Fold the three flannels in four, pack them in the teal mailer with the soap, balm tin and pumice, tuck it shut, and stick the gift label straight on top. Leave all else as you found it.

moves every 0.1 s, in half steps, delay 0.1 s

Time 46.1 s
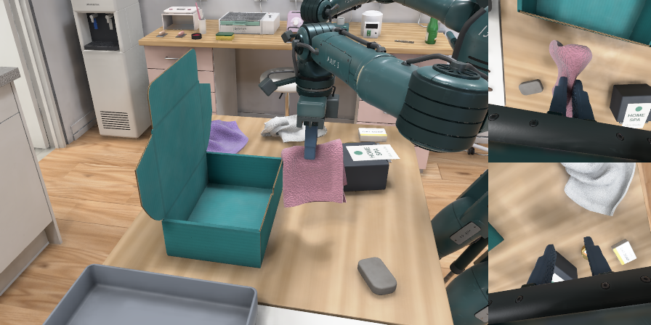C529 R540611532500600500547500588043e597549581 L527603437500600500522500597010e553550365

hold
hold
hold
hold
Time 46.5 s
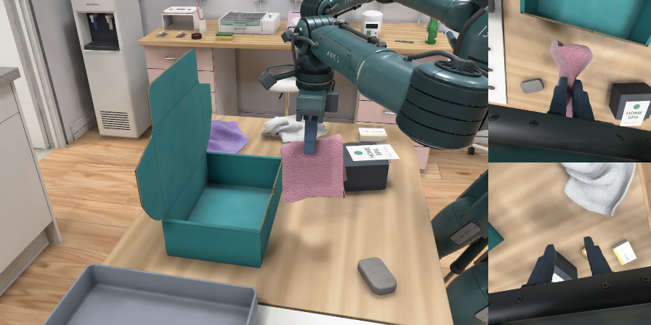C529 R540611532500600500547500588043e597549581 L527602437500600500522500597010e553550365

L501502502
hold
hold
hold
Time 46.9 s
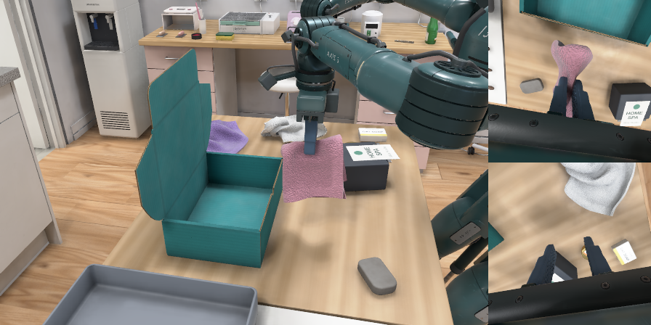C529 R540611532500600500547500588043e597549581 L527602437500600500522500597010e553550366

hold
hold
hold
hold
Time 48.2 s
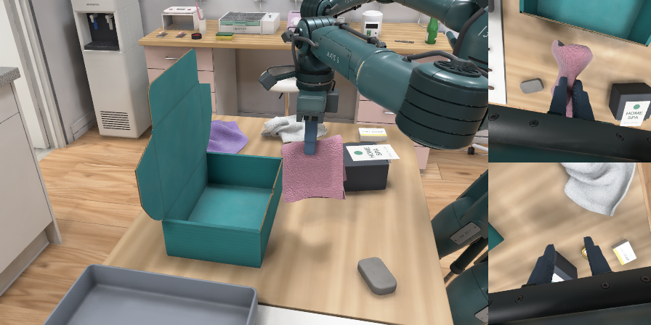C529 R540611532500600500547500588043e597549581 L527602437500600500522500597010e553550366

L459500495497498499500
L444500494
L442500493498500501500
L439500493
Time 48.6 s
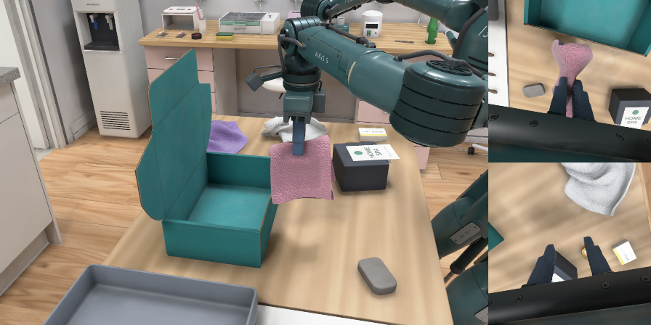C529 R540611532500600500547500588043e597549581 L520602436500600499522501598010e551550368

L437500494498500501500
L437500494496500502500
L439502493496500502500
L440502490496500502500e485496531
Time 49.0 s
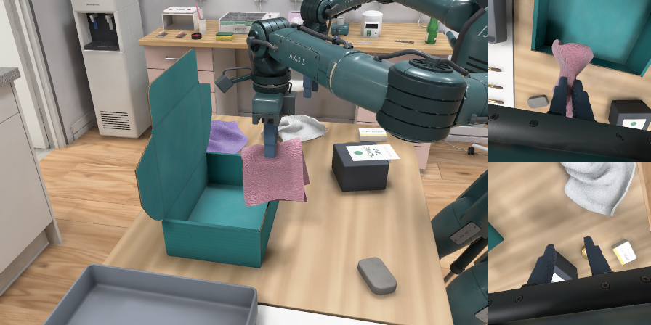C529 R540611532500600500547500588043e597549581 L505602435500600498522502597010e547551374

L440502490496500502500e489494529
L445500492496498502500
L452502492496498502500
L454508491496500502500
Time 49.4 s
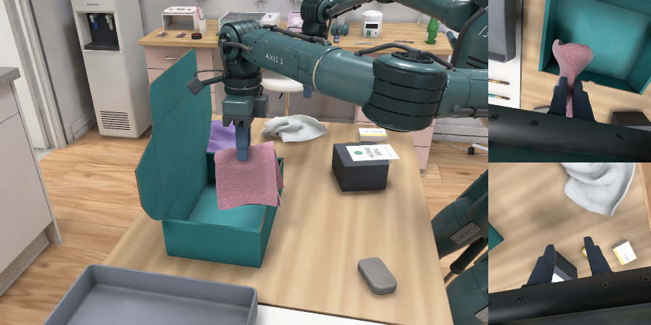C529 R540611532500600500547500588043e597549581 L494603433499600496522504597010e545551379

L457516492496500502500
L458530491494500501500
L461540492494500501500
L469544490494500501500
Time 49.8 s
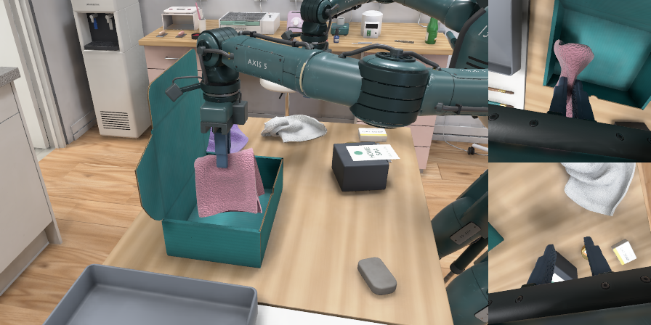C529 R540611532500600500547500588043e597549581 L484606431499600493522507597010e543553386

L478544489495500503500
L488542491495500503500
L496542489494500501500
L498542488494500501500
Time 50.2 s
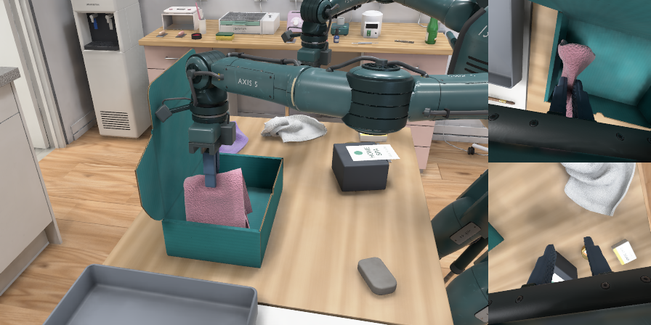C529 R540611532500600500547500588043e597549581 L479617429498599489522511597010e541559390

L499544489494500501500e499510503
L498542492492500502500
L498536496492500502500
L501534502490500503500
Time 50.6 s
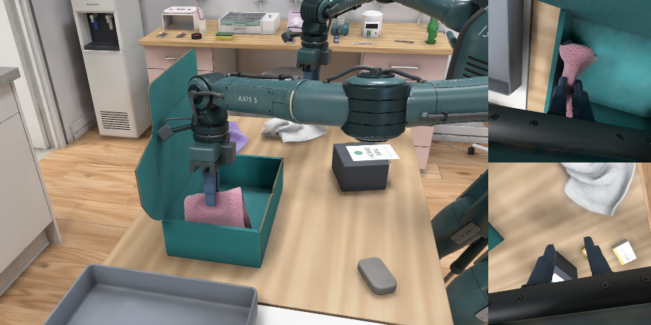C529 R540611532500600500547500588043e597549581 L479625427497599485522515596009e541561390

L502530508490500503500
L503528519489500504500
L506526527488500502500
L507524533488500502500
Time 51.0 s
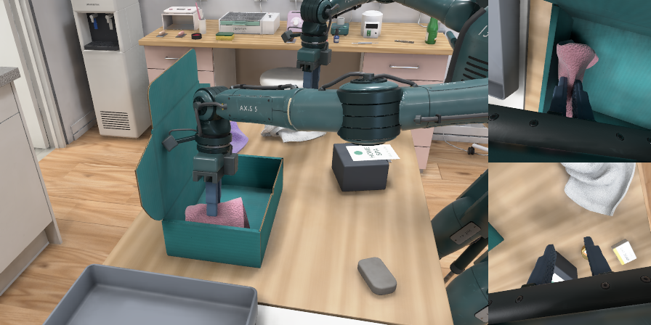C529 R540611532500600500547500588043e597549581 L479632429495597478521522595009e540564394

L508522535488500502500
L508522535486500503500
L507522533489500504500
L508520530490500503500
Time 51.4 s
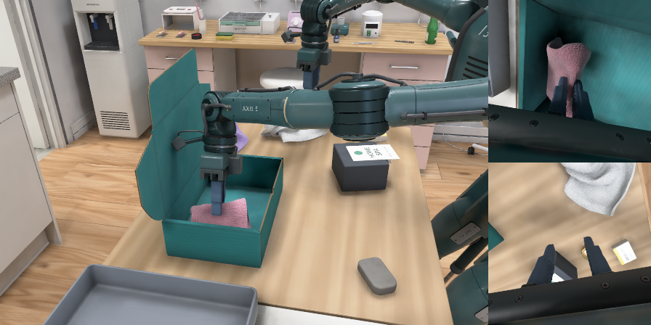C529 R540611532500600500547500588043e597549581 L481637437493595468521533592009e539567406

L507520528489500501500
L507520528488500502500
L508520530489500504500
L508518530489500504500
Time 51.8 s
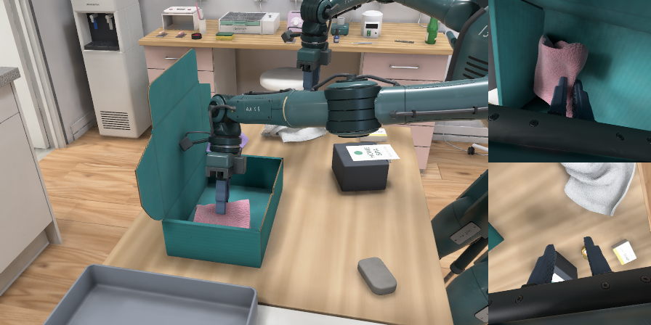C529 R540611532500600500547500588043e597549581 L482641442492592462520539590009e539570413

L507518528488500502500
L506516527489500501500
L506516524490500503500
L504512520492500502500
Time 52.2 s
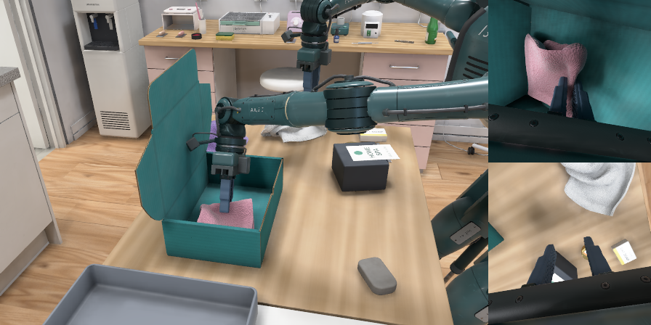C529 R540611532500600500547500588043e597549581 L484646449490588454519547586009e541575425

L505510518494500501500
L501504511
hold
L500500500
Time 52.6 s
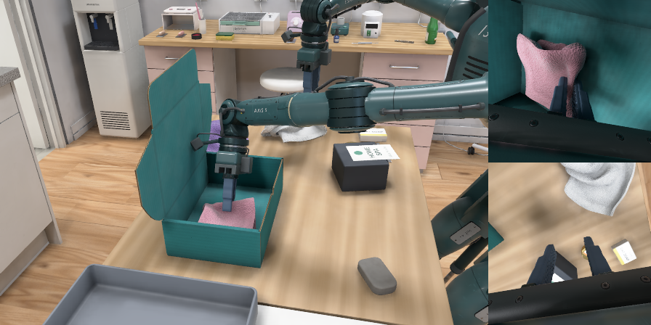C529 R540611532500600500547500588043e597549581 L485647452489587451519550585009e543577429

hold
hold
L500500504502500499500
L502500508506500499500
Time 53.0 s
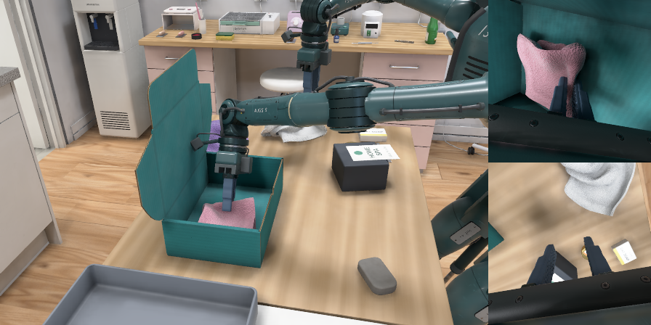C529 R540611532500600500547500588043e597549581 L485647452489587452519550585009e543577429

L502502512508500498500
L503502514511500499500
L504502516511500499500
L503500514511500499500
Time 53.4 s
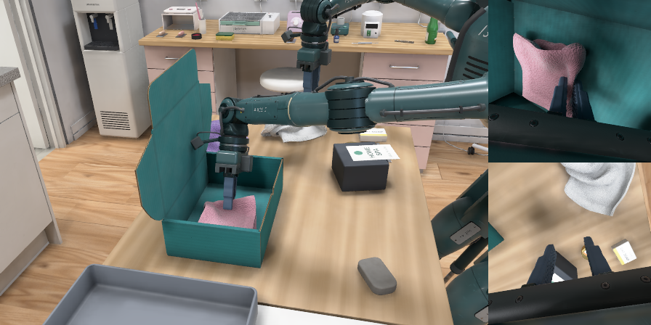C529 R540611532500600500547500588043e597549581 L485648455490590458520544588009e542576428

L502500512510500497500
L502502508508500498500
L500502504e499492498
hold
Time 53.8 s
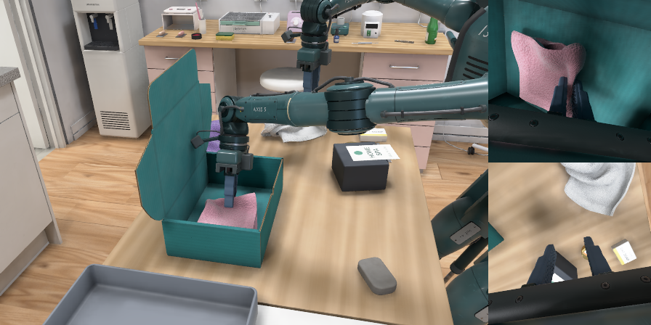C529 R540611532500600500547500588043e597549581 L486648457492593463520538590009e542576426

hold
hold
L500500500502500499510
L500500500502500499509
hold
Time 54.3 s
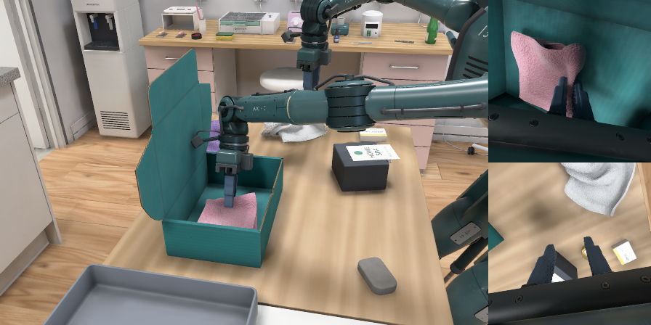C529 R540611532500600500547500588043e597549581 L486648457492593463520538590013e542575427

hold
L500500500500500500517
L500498500
L500496500500500500516
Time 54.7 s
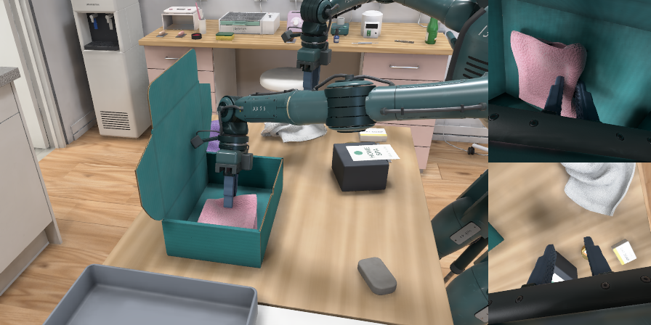C529 R540611532500600500547500588043e597549581 L486648457492593464520537591026e542575427

L501490502
L503484505504500498500
L502474508508500498500
L500466509511500499503
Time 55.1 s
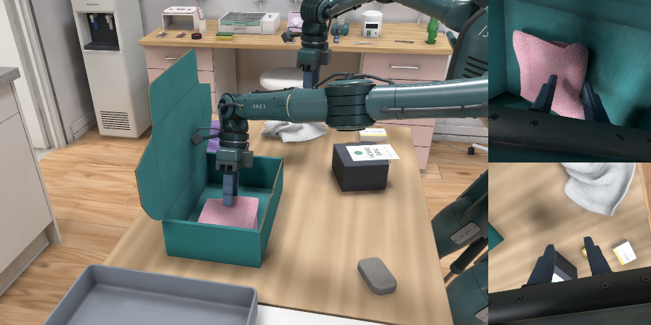C529 R540611532500600500547500588043e597549581 L486646458492593465521536591038e541574426

L501464511511500499500
L502464508511500496500
L502464499511500496500
L500466488514500497500
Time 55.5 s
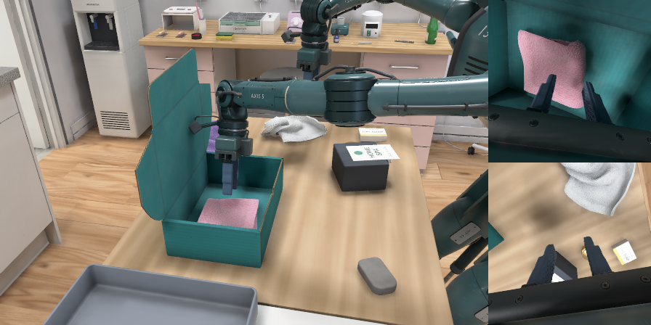C529 R540611532500600500547500588043e597549581 L486638460494596472521528594041e540569421

L497464479514500497500
L497464470516500496500
L497462461516500496500
L495464455516500496500e503478432
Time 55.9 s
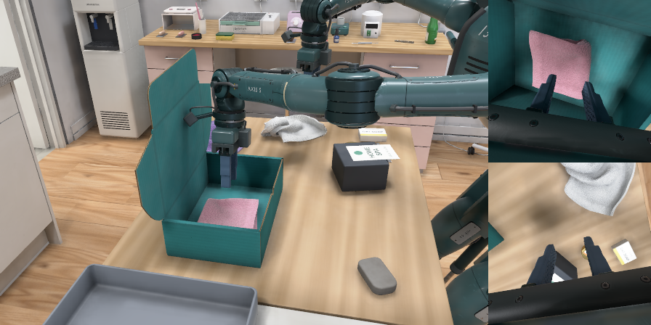C529 R540611532500600500547500588043e597549581 L486631456496598482522518596041e539565410

L495466450516500496500e506478433
L496468452516500496500
L495472455514500497500
L497476461512500498500
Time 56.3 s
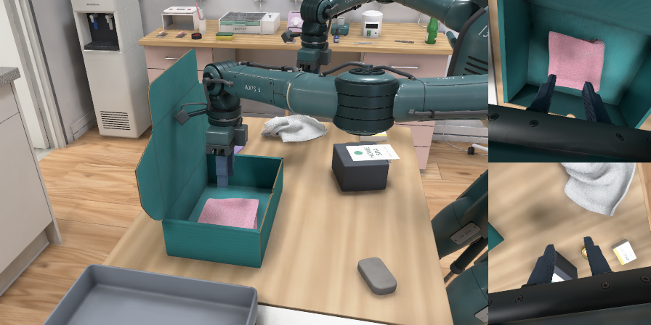C529 R540611532500600500547500588043e597549581 L485623445499600495522506597041e539561396

L498486476
hold
hold
R493502516500506500500 L509494511500502500500
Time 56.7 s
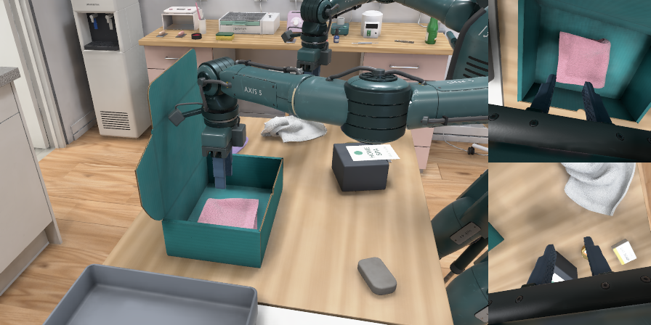C529 R540611532500600500547500588043e597549581 L485620440500600500522500597041e541560390

R486506528499512503500 L520488523501502502500
R483510539499518503500 L526484534502504504500
R481510545499520503500 L528486539503506505500
R479510548499522503500 L530486543505506504500
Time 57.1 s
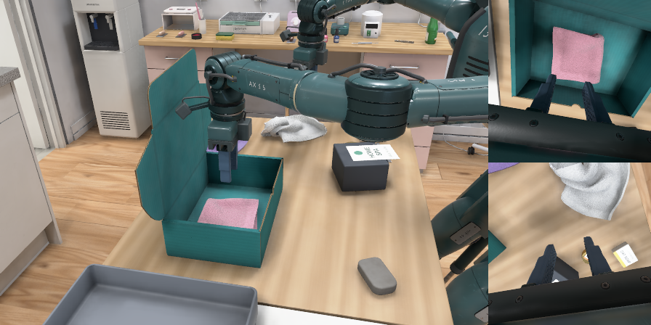C529 R538612538499600500554501584043e598550583 L488618444498600501524500597041e541559389

R476512552499524503500 L531488547505506504500
R475514555500524504500 L531490552504506507500e499488510
R476514556500524504500 L532494553504508507500
R475512555500526504500 L530498554504508507500
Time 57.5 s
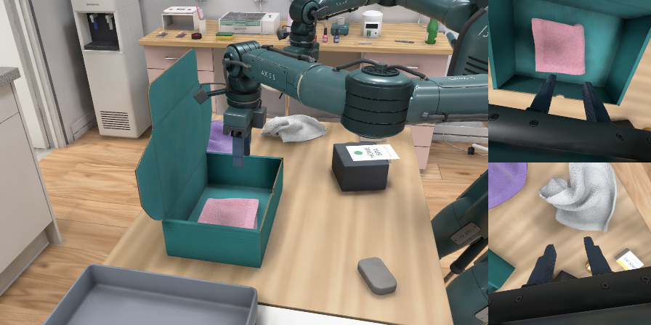C529 R532615549496600500567503574043e600552584 L495615454494600504529498596041e541558390

R474512553500526504500 L528504560504508507500
R476512552499524503500 L530510566504510507500
R478510551499522503503 L532512571504510507500
R480508546500520504500 L530514575505510509500e495498541
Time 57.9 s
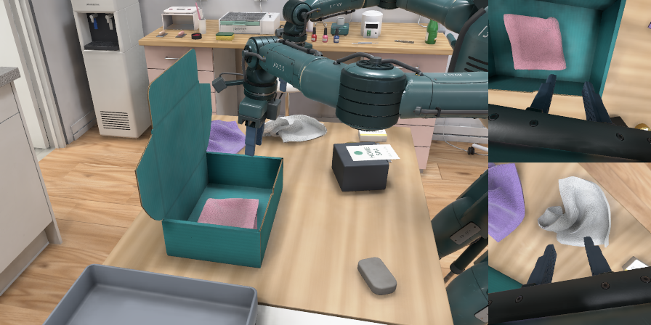C529 R527617560494600500580505560043e601554585 L501616467489599507535497594041e540558395

R481510540502518504500e496498497 L532518578506512511500
R485508536501516502500 L532520583504512511500
R488504527501512502500 L532522583504512511503
R493504516 L530524584506512511500
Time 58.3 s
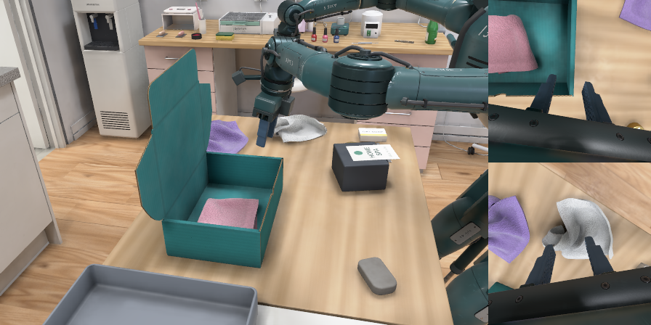C529 R523619569492600502587506548046e600555585 L508619484483598511543497590041e539558405

R496502505500502500500 L530524584506512511500
L531524581504510511500
L529524578504510511500
L525526575505512509500
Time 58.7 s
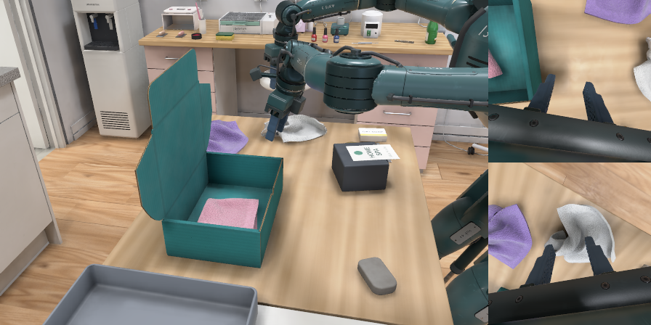C529 R522620571492600502589506546046e600555585 L516625503475595516551498586044e540563422

L523526570505510509500e512512559
L520524562503508510500
L518520554502508508500
L510512531
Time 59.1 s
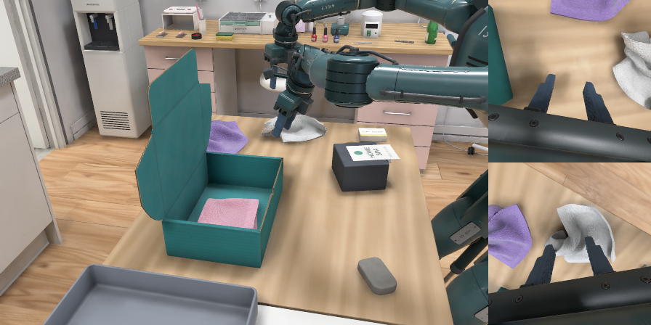C529 R522620571492600502589506546046e600555585 L520630516471593520556500583044e542565431

L503504510501502502500
hold
L500500500
B499500499
